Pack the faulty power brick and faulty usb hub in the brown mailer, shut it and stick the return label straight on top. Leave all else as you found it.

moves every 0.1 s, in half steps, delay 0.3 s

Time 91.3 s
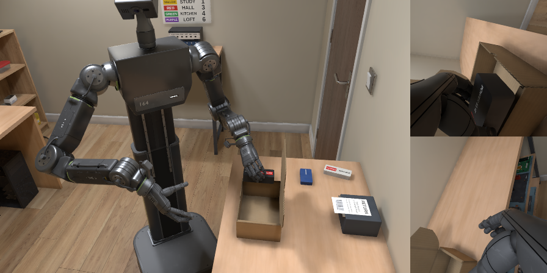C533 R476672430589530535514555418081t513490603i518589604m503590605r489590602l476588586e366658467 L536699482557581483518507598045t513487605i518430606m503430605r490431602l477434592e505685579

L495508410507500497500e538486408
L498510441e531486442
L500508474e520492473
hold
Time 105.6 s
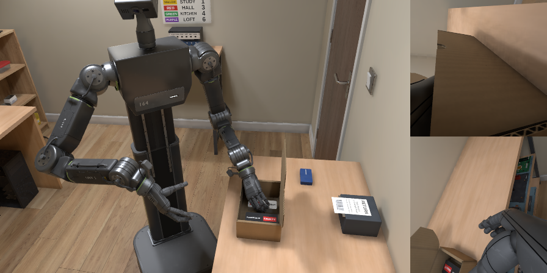C533 R476672430589530535514555418081t513490603i518589604m503590605r489590602l476588586e366658467 L539723475559580489518500598042t513485604i517431605m503431605r489435602l477435592e504686575

Lt500504500i501500500m500499500
Li500502500m500501500
Li500501500
hold
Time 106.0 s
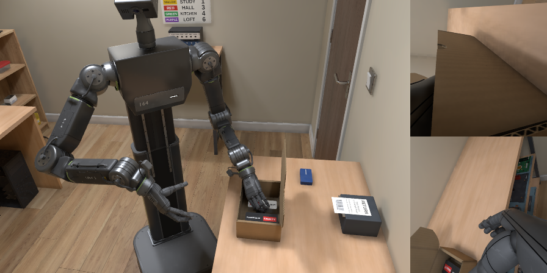C533 R476672430589530535514555418081t513490603i518589604m503590605r489590602l476588586e366658467 L539723475559580489518500598056t513495604i518427606m503426605r489426602l477427592e504686575

hold
L500490502
L500476502
L500452502
L499428504
L497406510
L491394521
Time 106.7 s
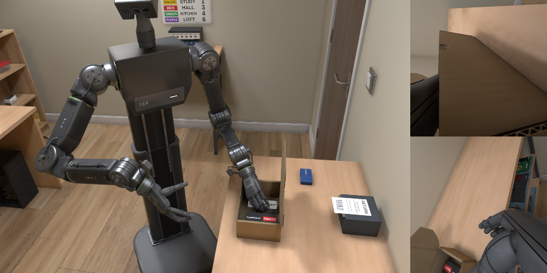C533 R476672430589530535514555418081t513490603i518589604m503590605r489590602l476588586e366658467 L539721475559580489518500598056t513495604i518427606m503426605r489426602l477427592e505686575

L483394534
L479406545
L479428545
L484450538
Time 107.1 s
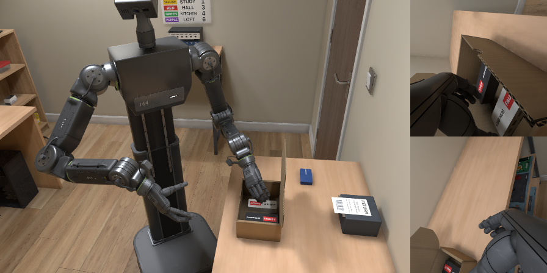C533 R476672430589530535514555418081t513490603i518589604m503590605r489590602l476588586e366658467 L538706476559580489518500598056t513495604i518427606m503426605r489426602l477427592e507685576

L490472525
hold
hold
hold
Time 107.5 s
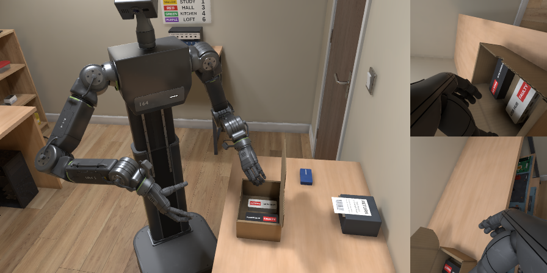C533 R476672431589530535514555418081t513490603i518589604m503590605r489590602l476588586e366658467 L535695482559580489518500598056t513495604i518427606m503426605r489426602l477427592e507684579

hold
B502496507
B506488519
B512479533
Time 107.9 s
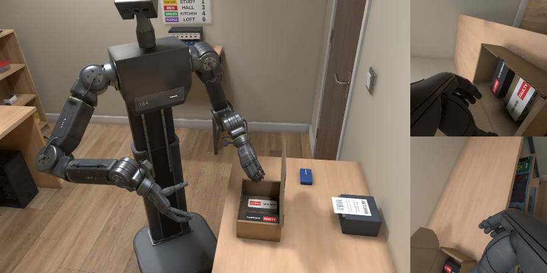C533 R476672430589530535514555418081t513490603i518589604m503590605r489590602l476588586e366658467 L535694484559580489518500598056t513495604i518427606m503426605r489426602l477427592e507684580

B517471545
B521464556
B524459566
B527456572
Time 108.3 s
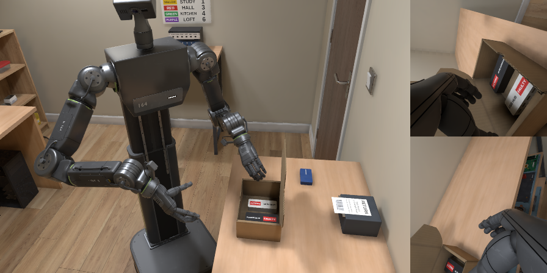C533 R481672429586530541519555419081t513490603i518589604m503590605r489590602l476588586e368658460 L536694486560580493511500599056t513495604i518427606m503426605r489426602l477427592e503684579

B529453576
B529452578
B529453577
B528456573
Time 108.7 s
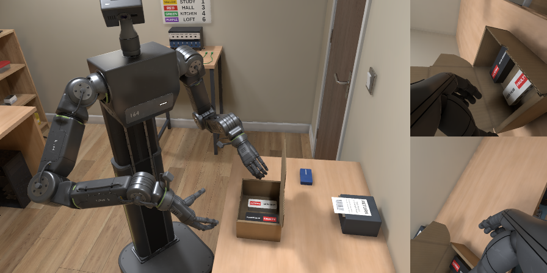C533 R496672421575530559537555425081t513490603i518589604m503590605r489590602l476588586e380658425 L537694489560580507489500599056t513495604i518427606m503426605r489426602l477427592e483684573

B525459566
B521464558
B517470548
B513478536
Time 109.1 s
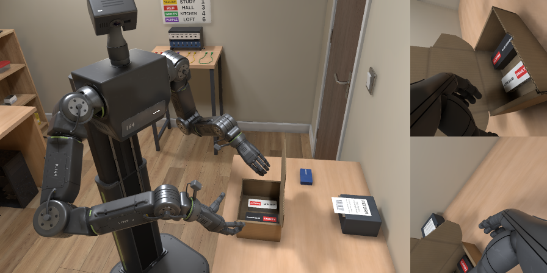C533 R512673418561529574552555435081t513490603i518589604m503590605r489590602l476588586e398658397 L537694493557580520468500595056t513495604i518427606m503426605r489426602l477427592e467684564

B508486522
hold
hold
hold
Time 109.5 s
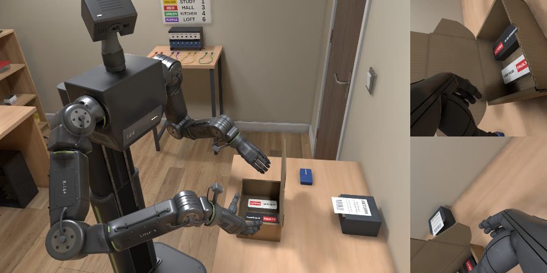C533 R520672418552529580559555441081t513490603i518589604m503590605r489590602l476588586e410658385 L537694495555580526457500590056t513495604i518427606m503426605r489426602l477427592e459684558

hold
hold
hold
hold
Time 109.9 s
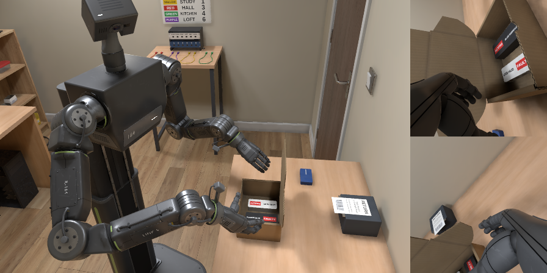C533 R520672419552530580559555441081t513490603i518589604m503590605r489590602l476588586e410658385 L537694496555580526457500590056t513495604i518427606m503426605r489426602l477427592e459684558

hold
hold
R506502513 L497498504496498501500t500503500i500496500m500497500r500497500l500495499
R519506525 L499496506489498505500t500509500i500491500m500491500r500491500l500490497
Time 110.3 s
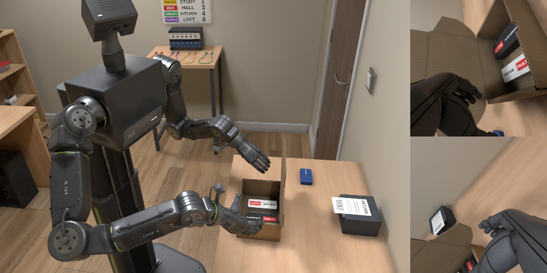C533 R521672418552530580559555441081t513490603i518589604m503590605r489590602l476588586e410658385 L538694496554580526457500590056t513495604i518427606m503426605r489426602l477427592e460684558

R536512546 L499494510478494509500t500514499i500489500m500486500r500487500l500488495
R548516561 L500490516470492514500t500513499i500488499m500487500r500487500l500491495
R546518561 L499490522461490519500
R537514552 L501488524457490520500
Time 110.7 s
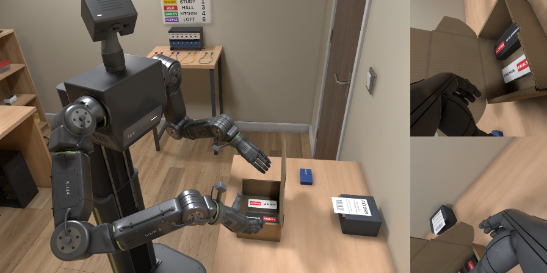C533 R522673420552529580559555441081t513490603i518589604m503590605r489590602l476588586e411659385 L537694496553581523457502590068t513500605i518420606m503421606r489420603l477420590e459684558

R522508531 L501486524456488522500
L501486522456488524500
L503486521458488524500
L503488521460486527500
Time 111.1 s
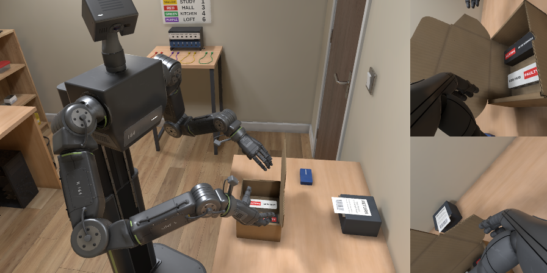C533 R530676430552530580559555441081t513490603i518589604m503590605r489590602l476588586e421664392 L537692499542591505450518585081t513511603i518413605m503410606r489409602l477415587e456683562

L504488517462484527500
L504490515462480527500
L503492508464478527500e488510472
L501494506465474529500e488510468
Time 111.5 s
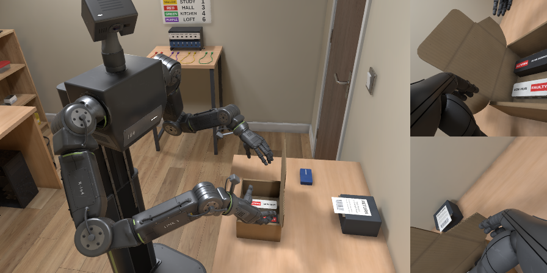C533 R531676430552530580559555441081t513490603i518589604m503590605r489590602l476588586e421664392 L538691502530595488441528576081t513511603i518413605m503410606r489409602l477415587e455683564

L501496504467474530500e496504487
L501496504469474530500
L503496507469474530500e500500502
L503494507467474530500e503498510
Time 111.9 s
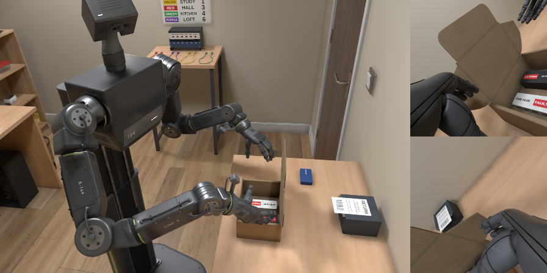C533 R531676430552530580559555441081t513490603i518589604m503590605r489590602l476588586e421664392 L538689502516594471428531561081t513511603i518413605m503410606r489409602l477415587e453684561

L503492507467472530500
L501490504469472530500e499502496
L502488502471472530500e504500501
L502486500473472532500e508500501
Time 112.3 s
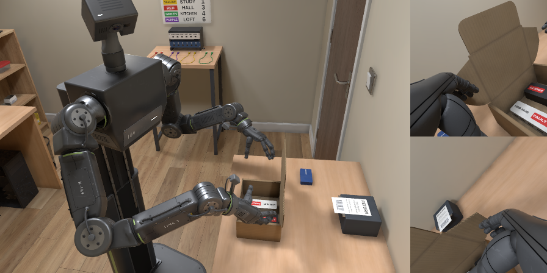C533 R531676430552530580559555441081t513490603i518589604m503590605r489590602l476588586e421664392 L538689503504589454413526542081t513511603i518413605m503410606r489409602l477415587e453684561

L504484501475472533500e512500500
L504480501477472535500e517498509
L504478501477470535500e523492522
L504478501477470535500e525488534
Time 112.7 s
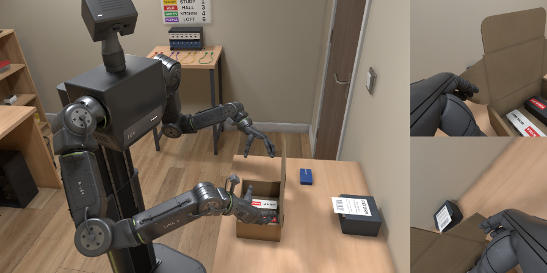C533 R531676430552530580559555441081t513490603i518589604m503590605r489590602l476588586e421664392 L539687503498582442405516526081t513511603i518413605m503410606r489409602l477415587e453684561

L504480501477468533500e522488529
L504480501477468531500e519490523
L504482499476468529500e510494512
L505486497474468529500e505496509
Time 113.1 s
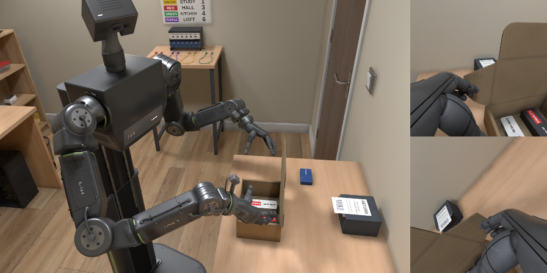C533 R531676430552530580559555441081t513490603i518589604m503590605r489590602l476588586e421664392 L540683502493571430400496506081t513511603i518413605m503410606r489409602l477415587e457682565

L503488494472466526500e500500502
L503490494472464526500e492506487
L501490494470464524500
L503492494470466524500e484512469
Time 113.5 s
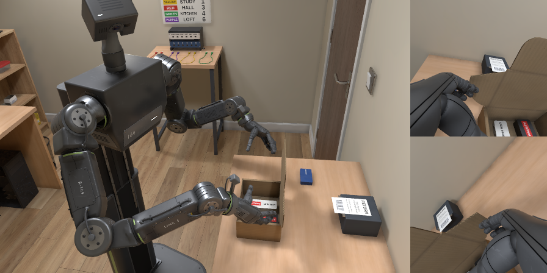C533 R531676430552530580559555441081t513490603i518589604m503590605r489590602l476588586e421664392 L541680501495561421402481492081t513511603i518413605m503410606r489409602l477415587e459681566

L503492494471466522500e485510478
L503492494471466522500e487508476
R498498502 L503492496473466522500e487508480
L503492496473468520500e490504486
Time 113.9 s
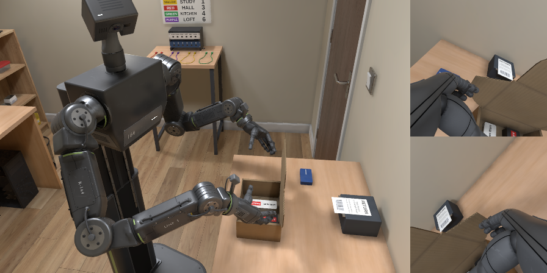C533 R531676430552530580559555441081t513490603i518589604m503590605r489590602l476588586e421664392 L542678500505545411411462475081t513511603i518413605m503410606r489409602l477415587e456683562

L500494498479476517500e495502495
L500496498484482512500e498500502
hold
L498498500
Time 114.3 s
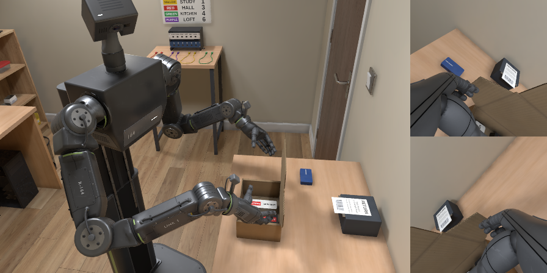C533 R531676430552530580559555441081t513490603i518589604m503590605r489590602l476588586e421664392 L543677499516534407420449467081t513511603i518413605m503410606r489409602l477415587e454684560

hold
hold
hold
hold
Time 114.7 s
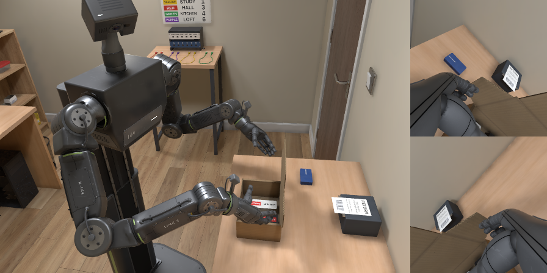C533 R531676430552530580559555441081t513490603i518589604m503590605r489590602l476588586e421664392 L543676499520530407424444466081t513511603i518413605m503410606r489409602l477415587e454684560

hold
hold
L498498500
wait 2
Lt504497501i500496499
Lt526482502i501490496m500493499r500498499l499497498
Lt546456492i503478487m500480494r499489495l498497499
Lt545434475i504474482m500469486r498480490l494491494
Lt516425461i504478481m501471483r497478487l492486489
Lt489441466r497480484l492487488
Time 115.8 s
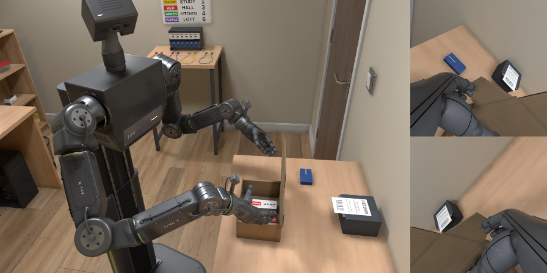C533 R531676430552530580559555441081t513490603i518589604m503590605r489590602l476588586e421664392 L543676499520530407424444466080t539494605i519402600m503402604r489406601l477414587e454684560

Lt481465478i501494493m500492492r498488489l495492492
Lt488487492m500497496l497496496
Lt493496498i500497496m500498498l499497496
Rt504502501i500502499 Lt497499501
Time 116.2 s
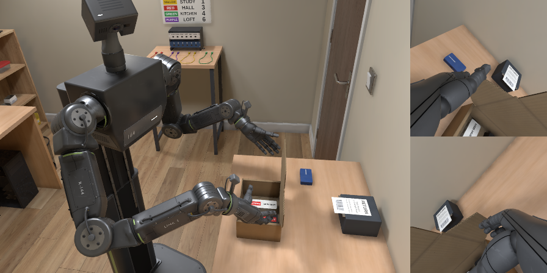C533 R531676430552530580559555441081t513490603i518589604m503590605r489590602l476588586e421664392 L543676499520530407424444466027t553417564i522382585m504373588r486381584l468400575e454684560

Rt528520501i501511495m500507499r500503499 Lt498499500l500500499
Rt548546491i503519490m500517496r499510496l498503498 Ll500501500
Rt545568474i504528480m500532486r497520490l495506496 Ll500501501
Rt514575461m500530483r497523486l492511491 Lt501500500l499498497
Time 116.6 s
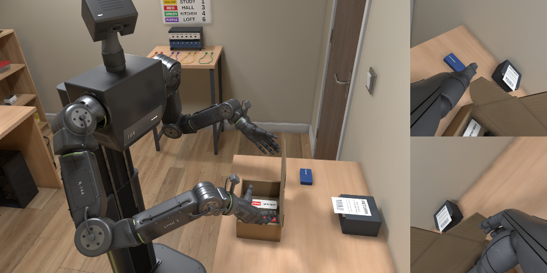C533 R531676430552530580559555441081t521494605i518591604m503591605r489591602l476588586e421664392 L543676499520530407424444466024t547413563i522382585m504371585r486379582l467398574e454684560

Rt488557467m500516490r497516489l492513488
Rm500508493r498510492l495508492 Lt499500500
Rt486512494i501503496m501504496r499507493l498504495 Lt498499500
Rt493504499l499502498 Lt497499500
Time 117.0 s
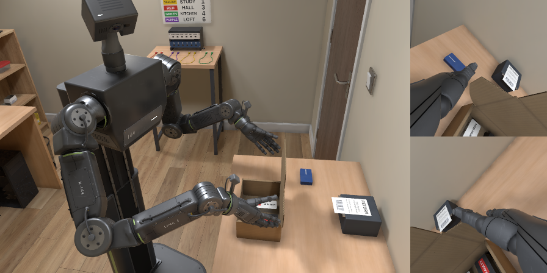C533 R531676430552530580559555441033t562575569i521616587m503625590r486614589l469597578e421664392 L543676499520530407424444466024t548413562i522382584m504371585r486379582l467400575e454684560

R508502499500498498500t496502499l499502498 L508502499498502498500t496499500
R525506496499494494500i500503496l499502498 L525506496499504494500t499500500
R556512492497488490500l500501498 L556512490497510490500t502501500
R591518487498482484500l500501498 L589518483496518483500
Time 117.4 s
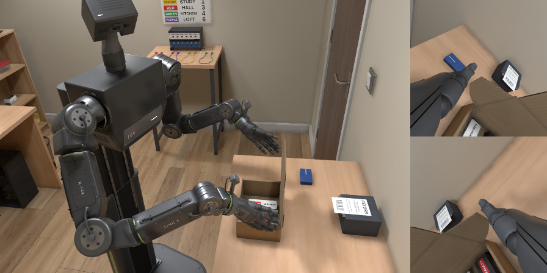C533 R531676430552530580559555441023t547587563i522617586m504628586r485621582l467603573e421664392 L543676499520530407424444466023t545412562i522382584m504371585r486379582l467399574e454684560

R615520490499474482500 L611520474495526481500
R626520494499470482500l500501498 L620520467495530481500
R606514507498468484500i501503497 L599514462494532485500
R569508524500472488500 L560508460497528490500
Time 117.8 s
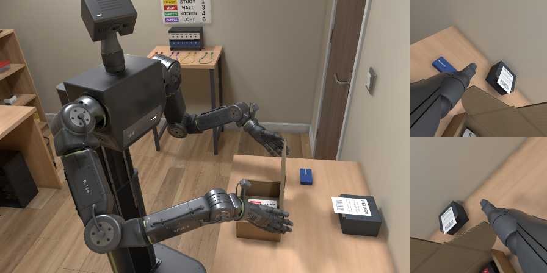C533 R540678429547527584567551446023t546587562i522618585m504629586r485621582l467602573e427663394 L553678496515527405419449472024t546413562i522382584m504371585r486379582l467399574e460684560

R525502538499478492500 L514502462499522494500
R488498543499486496500i500502497 L473498466499514496500
R462498539i500502497 L449498472
R449498529500502500500 L442498483500498500500l500501500
